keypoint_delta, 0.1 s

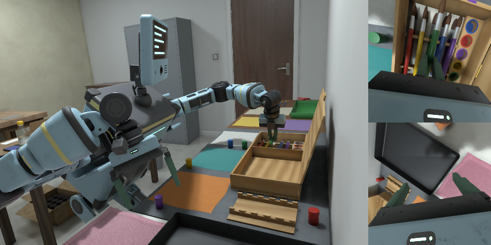R -100 294 525, 30 94 -15, -93 25 -27, 110. L 393 415 1160, 13 96 24, 88 0 -47, 13. Base. Camera 495, -2 25 97, 100 9 0

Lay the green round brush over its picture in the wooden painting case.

R500500500 L499504500496501502504501498 B500500500
